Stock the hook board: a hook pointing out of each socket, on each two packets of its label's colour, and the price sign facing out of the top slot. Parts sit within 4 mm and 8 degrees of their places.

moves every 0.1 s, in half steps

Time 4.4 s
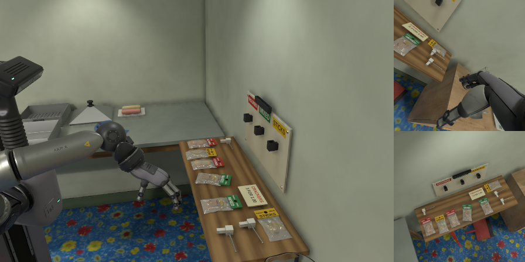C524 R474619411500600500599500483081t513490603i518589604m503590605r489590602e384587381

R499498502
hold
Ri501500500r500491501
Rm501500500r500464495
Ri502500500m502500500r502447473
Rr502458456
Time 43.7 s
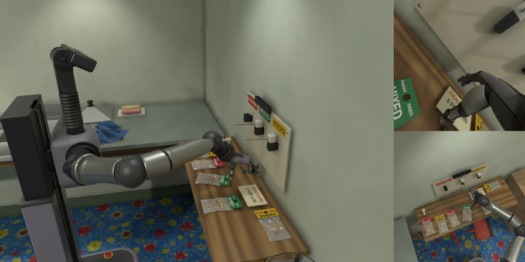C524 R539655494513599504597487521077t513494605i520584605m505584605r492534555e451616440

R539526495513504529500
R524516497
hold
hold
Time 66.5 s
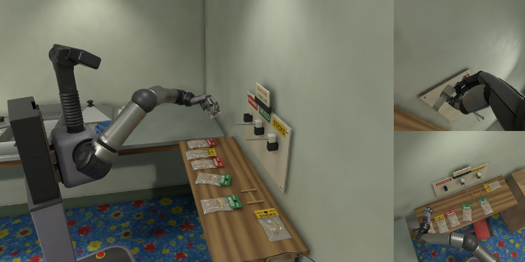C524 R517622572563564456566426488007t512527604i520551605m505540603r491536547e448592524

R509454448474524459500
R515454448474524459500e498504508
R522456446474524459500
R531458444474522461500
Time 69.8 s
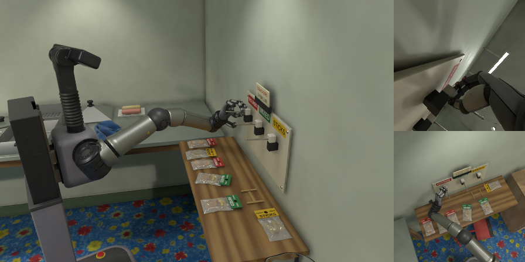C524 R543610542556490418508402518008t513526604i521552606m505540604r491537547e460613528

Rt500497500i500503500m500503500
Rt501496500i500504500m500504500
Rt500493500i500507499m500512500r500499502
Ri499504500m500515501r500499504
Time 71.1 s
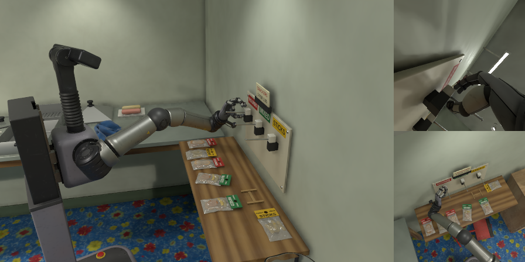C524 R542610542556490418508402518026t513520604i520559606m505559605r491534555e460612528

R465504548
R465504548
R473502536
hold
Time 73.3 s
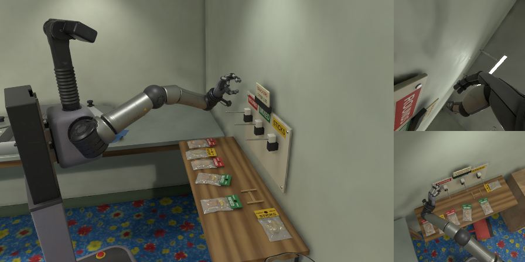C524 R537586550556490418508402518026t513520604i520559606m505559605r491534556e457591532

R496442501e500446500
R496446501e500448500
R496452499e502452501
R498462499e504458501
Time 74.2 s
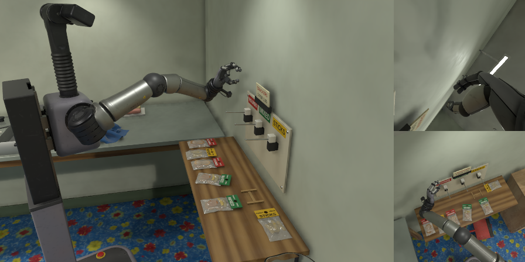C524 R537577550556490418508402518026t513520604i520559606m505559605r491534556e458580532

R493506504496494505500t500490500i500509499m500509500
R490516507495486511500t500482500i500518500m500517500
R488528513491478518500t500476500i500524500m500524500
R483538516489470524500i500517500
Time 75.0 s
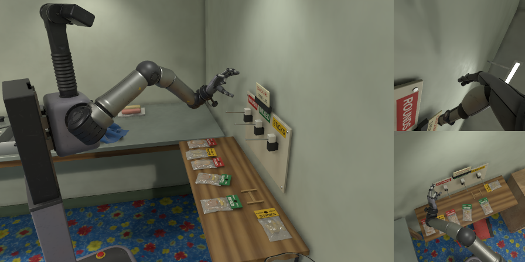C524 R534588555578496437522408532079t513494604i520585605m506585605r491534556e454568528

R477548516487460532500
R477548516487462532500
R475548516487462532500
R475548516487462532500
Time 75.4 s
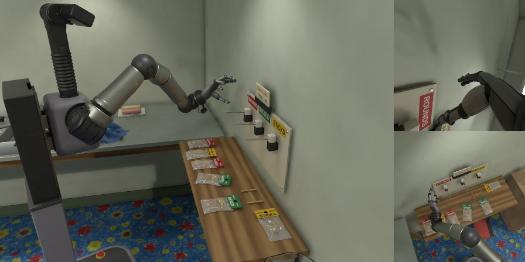C524 R531596558589507455529415544079t513494604i520585605m506585605r491534556e452561524

R473548515487460532500
R473546513487460532500
R473546513487460532500
R475546514487462532500
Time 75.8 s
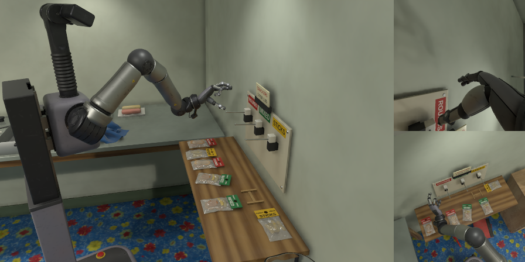C524 R527604561595519474531424557079t513494604i520585605m506585605r491534556e450556519

R475548514487462532500
R475546514487462532500
R475548514487462532500
R475546514487462532500
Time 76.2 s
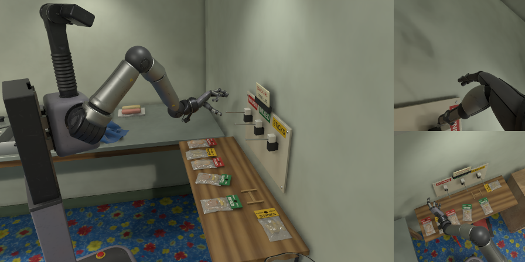C524 R524611563594532489531432567079t513494604i520585605m506585605r491534556e450552513

R475548516484462533500
R475546516484462533500
R474548517484464533500
R476548518484464533500
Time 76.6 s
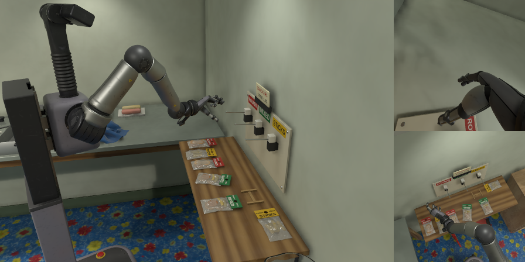C524 R520620566586550506526445579079t513494604i520585605m506585605r491534556e451551507

R475548520482464534500
R477550521482464534500
R477550522480464534500
R478552525480466534500
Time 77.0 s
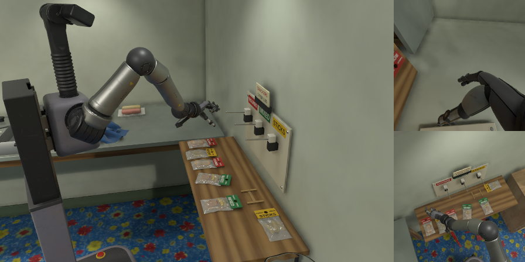C524 R516629570574566516519458589079t513494604i520585605m506585605r491534556e453552502

R480552527480466534500
R481554530480466534500
R480554532480468534500
R482556532477468535500
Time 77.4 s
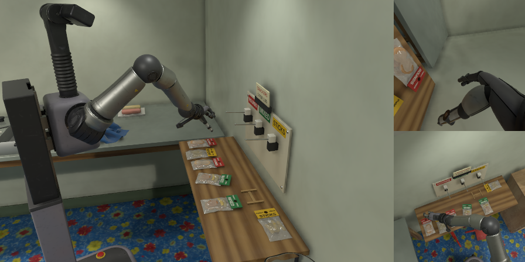C524 R513638575557580519509471595079t513494604i520585605m506585605r491534556e459557498

R484556535475470535500
R487558538475470535500
R488558540475470535500
R490560543476470533500
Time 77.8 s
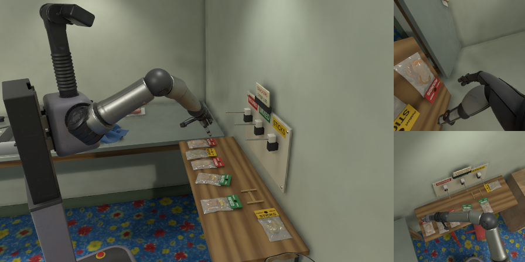C524 R510647581538591516497484599079t513494604i520585605m506585605r491534556e467567496

R492560543474472532500
R492558543475474530500
R491550539478478527500
R491540533483482522500
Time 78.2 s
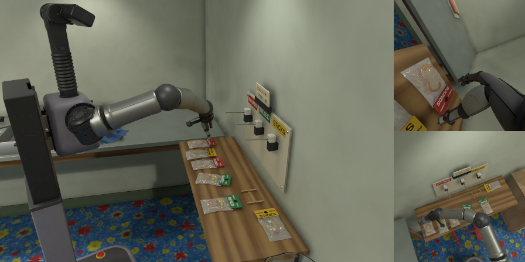C524 R509657587521597507485496599079t513494604i520585605m506585605r491534556e473582501

R492524521490488514500
hold
R494502505
hold
hold
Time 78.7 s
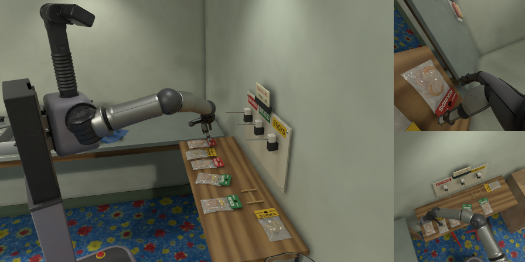C524 R508659589517599505481499598079t513494604i520585605m506585605r491534556e473587506

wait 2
Rt500499500i499501500r500499504
Rt500498499i499503499m499502500r500501521
Rt500497499i498503499m498504500r498523542
Rt500497499i498503499m498504500r498546541
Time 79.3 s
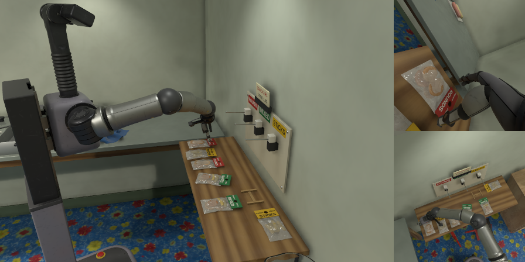C524 R508659589517598505481499598081t513491603i518588604m504588605r490543590e473587506

Rr498553522
Rr500530506
Rr500514498
Rr500507499
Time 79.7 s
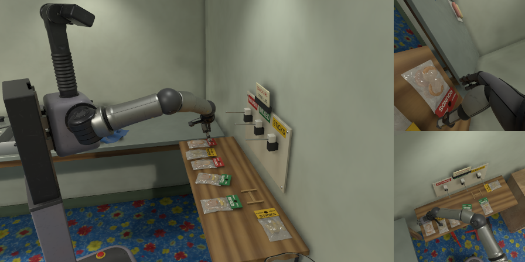C524 R508659589517598505481499598081t512490603i517589604m503590605r489586603e473587506

R499502502t500504501i500496501m500496500r500501499
R502516501
R506530502t500503501
R506536502
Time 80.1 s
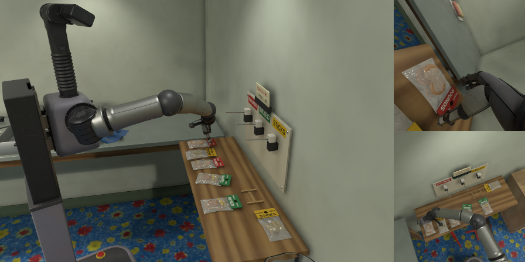C524 R509662589517598505481499598080t512493604i517585605m503586605r489586603e473588506

R506536502
R504532501
R502528501
hold
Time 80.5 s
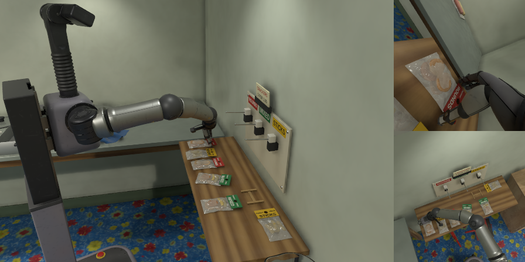C524 R510667589517599504481499598080t513493604i517585605m503586605r489586603e474593507

hold
hold
R498500501t500506500i500494500m500495500r500496500
hold
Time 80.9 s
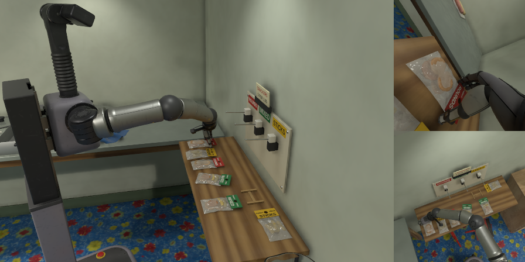C524 R510668589517598505481499598073t513497605i517581605m503583605r489583603e474594507

Rt500505500i500495500m500495500r500496500
Rt500501500i501500500m500495500r500496500
Rt500504501i500498501m500499500r500493500
Rt500509501i500495501
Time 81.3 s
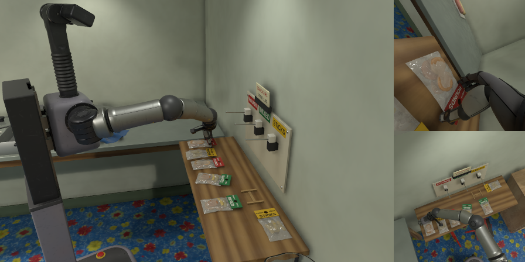C524 R510668589517598505481499598069t513498604i517580606m504580605r489578602e474594508

Rt500514501i500493501m500499500r500499500
Ri500493500m500498500
Rm500497500r501499500
Ri500493500
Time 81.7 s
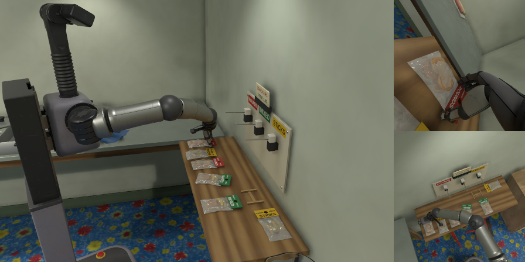C524 R510668589517598504481499598066t513500605i517578605m504579605r490579602e474594508

Rt500512500m500497500
Rm500497500r500498500
hold
hold
R492474500
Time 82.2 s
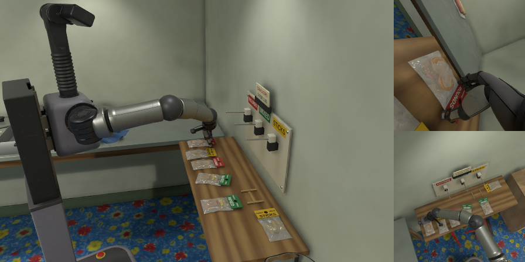C524 R510668589517598504481499598065t512501604i518578605m504579605r490578602e474594508

R487450496501500496500
R484428485503500484500
R481424472503500470500
R482428461504500457500
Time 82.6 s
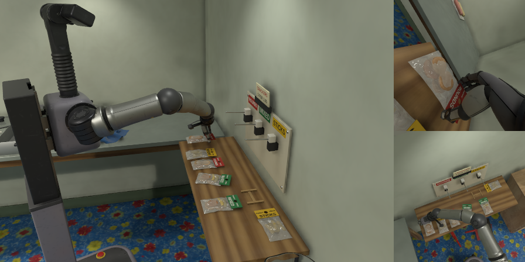C524 R508659587523597505481499598064t512502604i518578605m504579605r490578602e473584504

R484434456505500454500
R484438454506500452500
R483442451506500450500
R484444447506500450500
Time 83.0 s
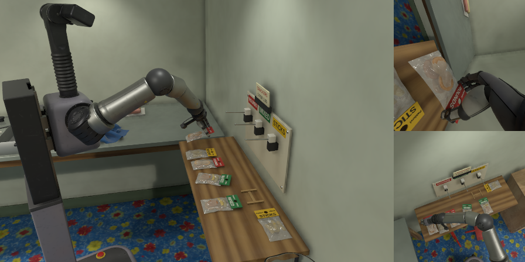C524 R507649581547588508481501598064t512502604i518578605m504579605r490578602e465566501

R485446446509502448500e411398535
R488448442509502448500t501511501i500493501m500497500r500498500e410414538
R490450441509502448500
R493450440509502448500
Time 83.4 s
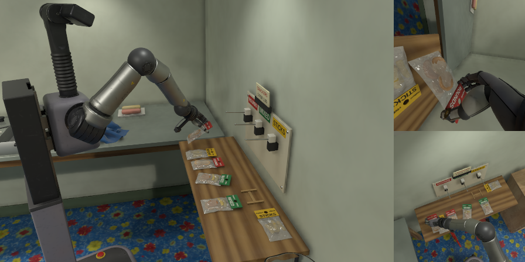C524 R505642573567574512481501598064t513501605i518578605m504579605r490578602e452551506

R495452438509502448500
R498452437509502448500
R500454435509502448500
R504456435511502449500
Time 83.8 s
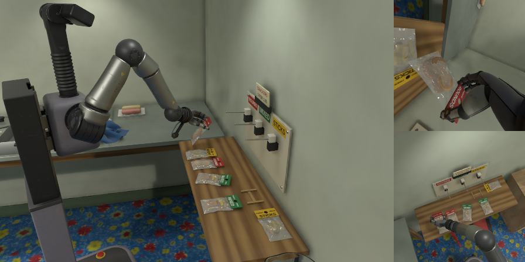C524 R506633562586549515483501598064t513501605i518578606m504579605r490578602e443546510

R511458434511502449500
R518458432511500449500
R522456431509500448500
R529456429509498448500
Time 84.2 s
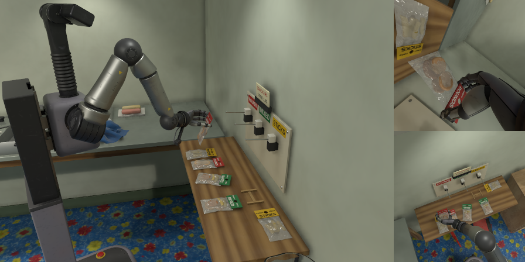C524 R508627553595526516483500599064t513501605i518578606m504579605r490578602e443546510

R537454430509498448500
R545454432509496448500
R550454435508496452500
R550460448505496460500
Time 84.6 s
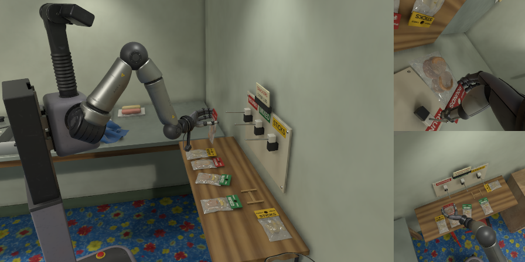C524 R514619542598499519481500598064t513501605i518578606m504579605r490578602e448549507

R545470461503498470500
R531482478
R515490490501500490500
hold
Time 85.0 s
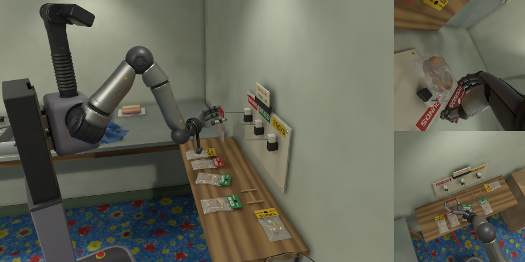C524 R521614536596482520480501598064t513501605i518578606m504579605r490578602e452551505

hold
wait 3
R499500504
hold
hold
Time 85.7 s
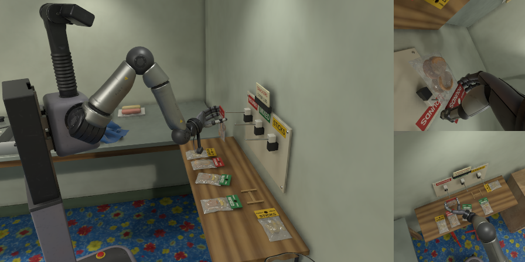C524 R521614536596482520480501598064t513501605i518578606m504579605r490578602e452552505

hold
hold
R510498503499500502500t499511500i499493500m501497500r500497500
R520498504497500503500
R529500506
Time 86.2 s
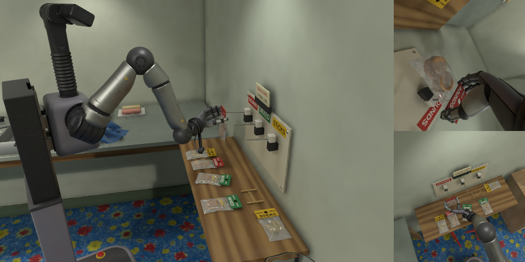C524 R523614536596483520480501598064t513501605i517577605m504579605r489577602e453552505

R533502508
R537502509
R543502510
R545504509
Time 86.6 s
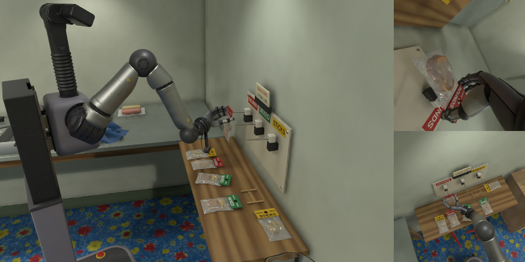C524 R529614537597483520480502598064t512501605i517577605m504579605r490576602e454554506

R547504510
R547504510
R543504510
R529502508
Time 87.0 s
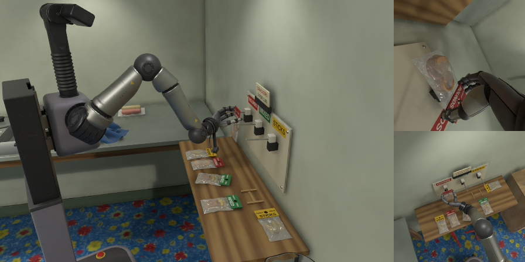C524 R537615539597483520480502598064t512501605i517577605m504579605r490576602e458557506

R515500504
hold
hold
hold
R498502501501500496500t501511500m499497500r500498500
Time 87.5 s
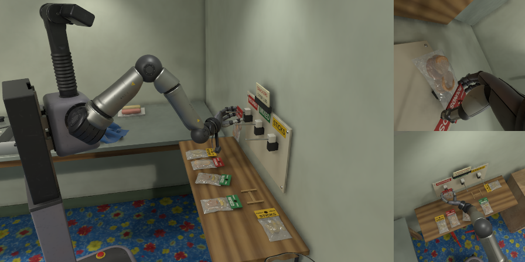C524 R539615539597483520480502598064t512501605i517577605m504579605r490576602e459558507

R498504501503500490500
R499506502504500487500
R500506500504500485500
R499508502504500485500
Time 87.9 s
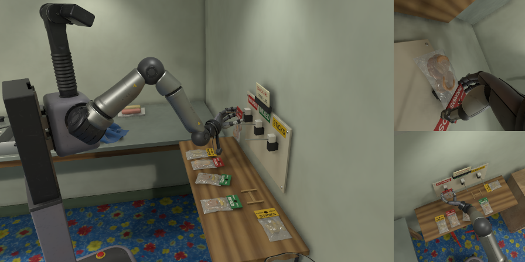C524 R539616539596478520480501598064t513502604i517578605m503579605r489575602e461561507

R498506501504500485500t500507501i500495501m500498500
Rt500502500i500498500m500499500
Rt500499500i500501500m500501500r500501500
Rt500498500i500502500m500502500r500503500
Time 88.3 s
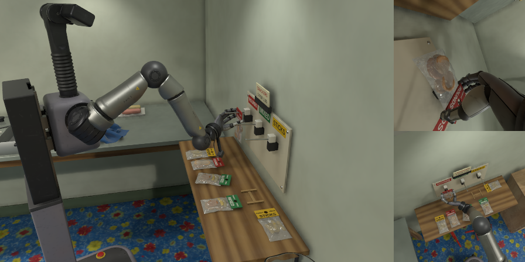C524 R539617539594471519480501598067t513500604i517579605m503579605r489575602e463564507

Rt500498500i500503500m500504500r500504500
Rt500497500i500504500m500504500r500505500
Rt500493500i500504501m500506500r500508500
Ri500504500m500504500r500508500
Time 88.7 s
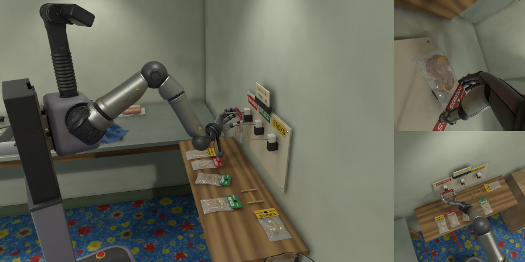C524 R539617539594471519480501598077t513495604i517584605m503584605r489581602e463564507

Rt500497500i500503500
hold
hold
hold
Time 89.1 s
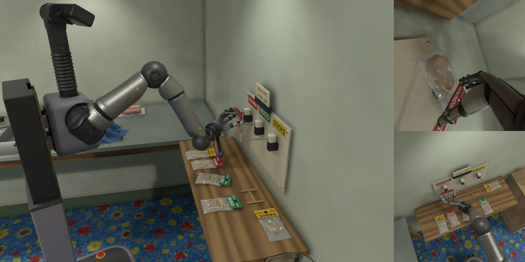C524 R539617539594471519480501598081t513492604i517587605m503587605r489586602e463564507

R474506497t500502501i500499500r500499500e500496494
R448514491t500501501i500498501m500499500e496492493
R424524488498498506500
R417526491497498512500
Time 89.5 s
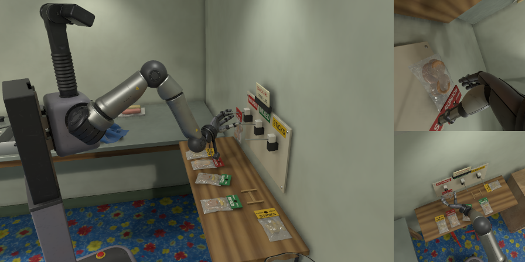C524 R533619538594472519480501598079t513494604i517585605m503586605r489586602e462563506

R434524499495494526500
R455522510491492537500
R476520518489492545500
R486518521487492550500
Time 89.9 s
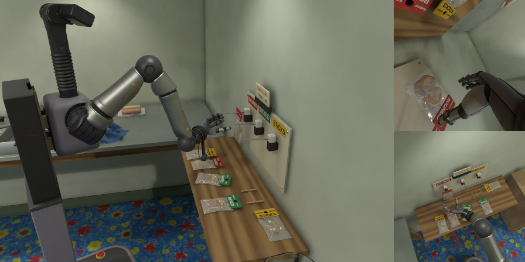C524 R525624539597488523477501597079t513494604i517585606m503586605r489586602e458558507

R489518522487492550500
R487518523487492552500
R487520523487494552500
R486520525487494552500
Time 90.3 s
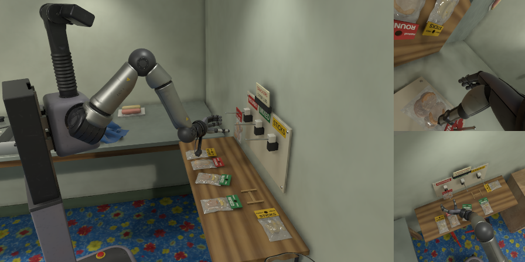C524 R523628542595517527472500596079t513494604i517585606m503586605r489586602e453553507

R485522525489496553500
R484524527489496553500
R481526528489498553500
R481528528487500552500
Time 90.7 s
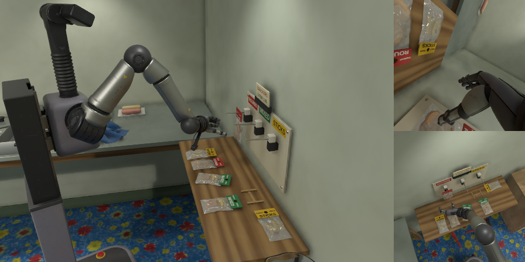C524 R521633546585545528470498595079t513494604i517585606m503586605r489586602e450550508

R479530529487502550500
R478532531487502550500
R478536533489504553500
R478540533489504553500
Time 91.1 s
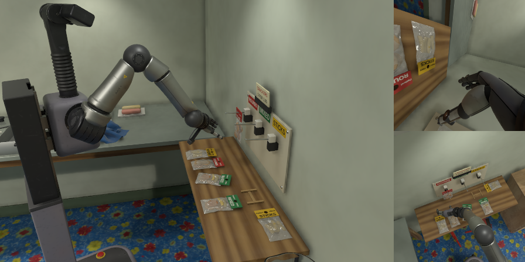C524 R517639551570568523471497596079t513494604i517585606m503586605r489586602e450550509

R475542535487508552500
R475546535487508552500
R473550536487510552500
R475554536487512550500
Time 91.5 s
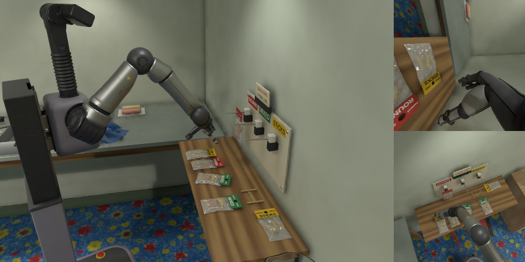C524 R513646556548586516476496597079t513494604i517585606m503586605r489586602e451554514

R475556536488512549500
R475556536487512546500
R478550533488512540500
R482540526491510533500
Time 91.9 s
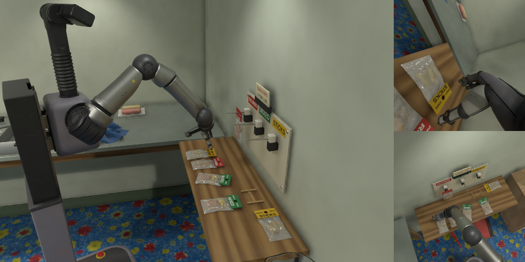C524 R509655560528596508482497598079t513494604i517585606m503586605r489586602e453562522

R487524517
R491512508
R495502503499502504500
R498500501
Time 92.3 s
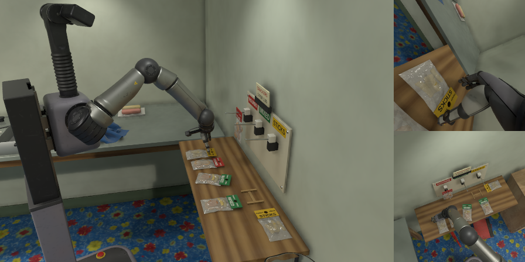C524 R507659563517598504486499599079t513494604i517585606m503586605r489586602e454565525

hold
hold
R502514501
R504530499
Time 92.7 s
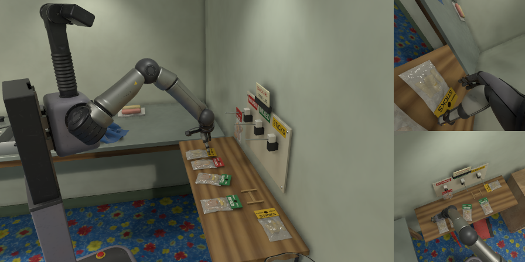C524 R507659563517599503486499599079t513494604i517585606m503586605r489586602e454565525

R504538499
R506536500
R504532501
R504528501
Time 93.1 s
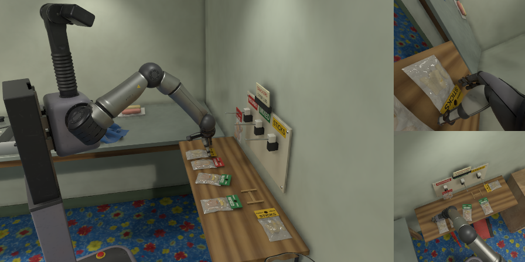C524 R508665563517599503486499599079t513494604i517585606m503586605r489586602e457569526

R501520502
hold
hold
Rt500505500i500498500m500496500r500496500
